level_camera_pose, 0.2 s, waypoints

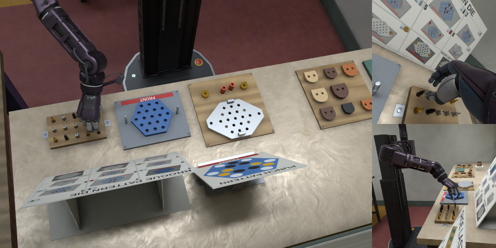R -189 1029 466, -1 100 -9, -12 -9 -99, 18, tips 13 24 104, 20 54 105, 5 55 105, -9 34 55, -18 33 50. Base. Camera 1908, 8 90 42, 100 -9 0
R453757367499600491488491401018t500500500i500500500m500500500r500500500l500500500 B500500500

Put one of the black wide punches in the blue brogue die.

R453764367499600491488491401018t500499500
